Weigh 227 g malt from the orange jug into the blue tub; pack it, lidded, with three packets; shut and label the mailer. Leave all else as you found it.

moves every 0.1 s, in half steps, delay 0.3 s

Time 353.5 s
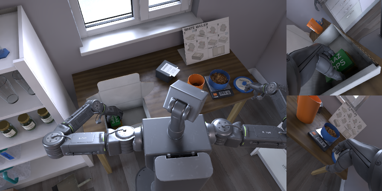C555 R644784449497600503464496593046t513510605i518568605m503570605r489570602l478569593e648731354 L441796415500600500405500469064t513503605i518427606m503426605r489427603l477429592e389730346

R533540624498536496500 L384442464504448494500e529482383
R526534603498530496500 L355474455504436494500
R518524577498522496500 L346486453504430494500
R512514545 L343490452504430494500
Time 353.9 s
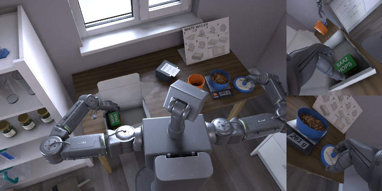C555 R651792472498600501485499599048t512509605i518570605m503569605r489570602l478569593e646733377 L435779413500600501408501461070t513502605i518420606m503419605r489419602l477420590e391727336

R506506522501506497500 L349490455505432496500
L373490460505442496500
L402492470504456498500
L441496481502474499500
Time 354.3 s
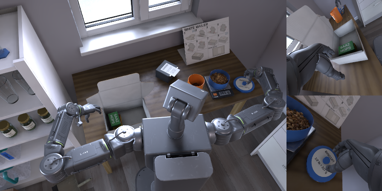C555 R655797487499600499499501600048t512509605i518570605m503570605r489570602l478569593e640736394 L410775406504600504430506429070t513502605i518420606m503419605r489419602l477419590e398724316

hold
hold
hold
R501498497
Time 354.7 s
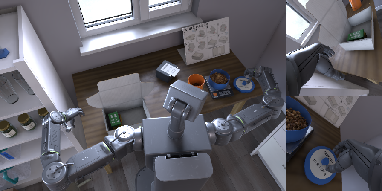C555 R655797488500600500500500600048t512509605i518570605m503570605r489570602l478569593e639736395 L392774400504600508453509412070t513502605i518420606m503419605r489419602l477419590e402723309

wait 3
R501498497
hold
hold
R501498497
hold
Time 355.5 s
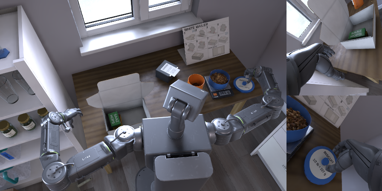C555 R655797488500600500500500600048t512509605i518570605m503570605r489570602l478569593e639736395 L391774400504600508454509412070t513502605i518420606m503419605r489419602l477419590e402723309

hold
R500522500
R501544502
R499554503
R501548502e490514520
R500540500
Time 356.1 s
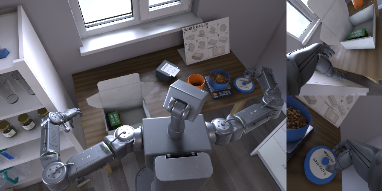C555 R655799488500600500500500600048t512509605i518570605m503570605r489570602l478569593e639736395 L391774400504600508454509412070t513502605i518420606m503419605r489419602l477419590e402723309

R500532500
R499520498
R499510498
hold
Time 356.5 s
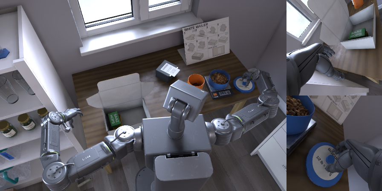C555 R655808488500600500500500600048t512509605i518570605m503570605r489570602l478569593e637739398 L391774400504600508454509412070t513502605i518420606m503419605r489419602l477419590e402723309

hold
hold
Rt500505500i500495500m500495500r500495500l499502498
hold
Rt500505500i500495500m500495500r500495500
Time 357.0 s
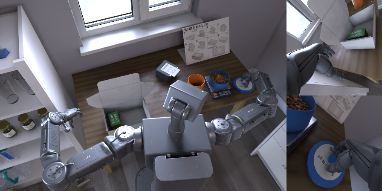C555 R655810488500600500500500600048t512509605i518570605m503570605r489570602l478569593e637741398 L391774400504600508454509412070t513502605i518420606m503419605r489419602l477419590e402723309

Rt500504500i500495500m500495500r500495500l499497499
Rt500504500i500495500m500495500r500495500l500495500
Rt500504500i500495500m500495500r500495500l500494500
Rt500504500i500495500m500495500r500495500l500494500
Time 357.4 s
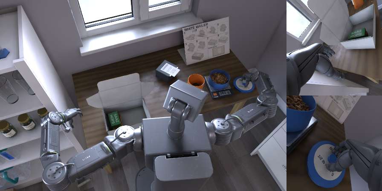C555 R655810488500600500500500600038t513514605i518564605m503565605r489565602l477570591e637741398 L391774400504600508454509412070t513502605i518420606m503419605r489419602l477419590e402723309

Rt500504500i500495500m500495500r500495500l500494500
Rt500505500i500495500m500495500r500495500l500494500
Rt500505500i500495500m500495500r500495500l500495500
Rt500501500i500499500m500499500r500495500l500494500
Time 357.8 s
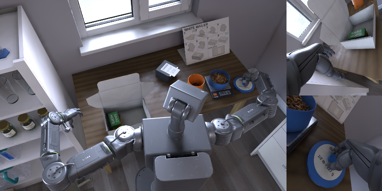C555 R655810488500600500500500600027t513518605i518558605m503558605r490558602l477563591e637741398 L391774400504600508454509412070t513502605i518420606m503419605r489419602l477419590e402723309

Rt500509498i500496499m500498499r500496500l500494500
Rt501517495i499493498m500496498
Rt502522492i499489496m500494497
Rt502520493
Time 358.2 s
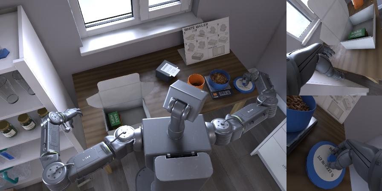C555 R655810488500600500500500600024t513519605i518556606m503556606r490552602l477556591e637740398 L391774400504600508454509412070t513502605i518420606m503419605r489419602l477419590e402723309

Rt502521493i500487496m501492497r500498500l500498500
Rt502520494
hold
hold
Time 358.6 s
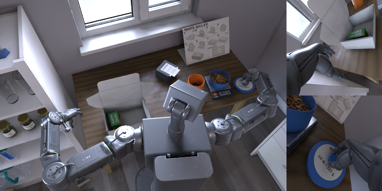C555 R655810488500600500500500600021t513523604i518556605m503556605r490551602l477552591e637741398 L391774400504600508454509412070t513502605i518420606m503419605r489419602l477419590e402723309

hold
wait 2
R499490498
R499472498
R502448499
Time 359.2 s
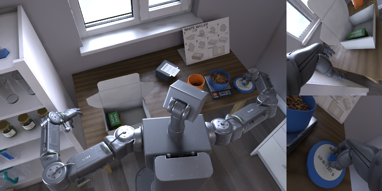C555 R655810488500600500500500600021t513522604i519555605m504556605r490549602l477551591e637741398 L391774400504600508454509412070t513502605i518420606m503419605r489419602l477419590e402723309

R502424499
R501406497
R499392498
R499396498
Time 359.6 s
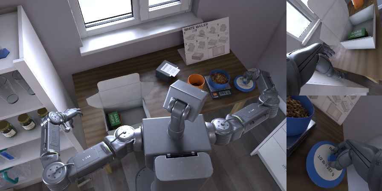C555 R655804488500600500500500600021t513522604i519555605m504556605r490549602l477551591e637739397 L391774400504600508454509412070t513502605i518420606m503419605r489419602l477419590e402723309

R499414498
R501442497
hold
hold
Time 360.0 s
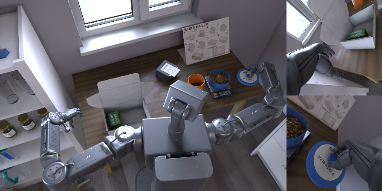C555 R655787488500600500500500600021t513522604i519555605m504556605r490549602l477551591e640733394 L391774400504600508454509412070t513502605i518420606m503419605r489419602l477419590e402723309

R499496498
hold
hold
hold
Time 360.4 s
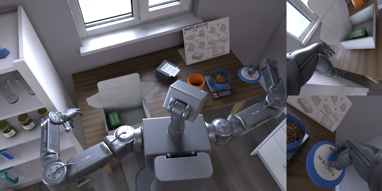C555 R655782488500600500500500600021t513522604i519555605m504556605r490549602l477551591e640732393 L391774400504600508454509412070t513502605i518420606m503419605r489419602l477419590e402723309

R473498499
R444498502
R408498505
R384496506e500488500 Le500502500
R368496506
R364496506498500501500
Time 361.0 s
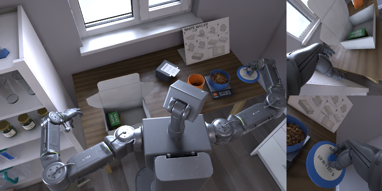C555 R652782489500600500500500600021t513522604i519555605m504556605r490549602l477551591e640731393 L391774400504600508454509412070t513502605i518420606m503419605r489419602l477419590e402723309

R366496505t503520494i498487496
R375498505
R399504505
R427516503500498500500
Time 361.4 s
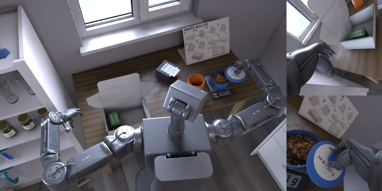C555 R631782490501600500500500600021t513522604i519555605m504556605r490549602l477551591e640730393 L391774400504600508454509412070t513502605i518420606m503419605r489419602l477419590e402724309

R461528501
R482534499
R497532497
R499522498
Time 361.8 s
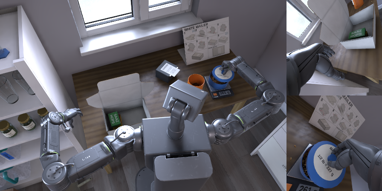C555 R612783491501600499500501600021t514522604i517556605m504556605r490549602l477551591e638730398 L391774400504600508454509412070t513502605i518420606m503419605r489419602l477419590e402724309

R501516497
R502514499e500498504
R502514499
R500514500
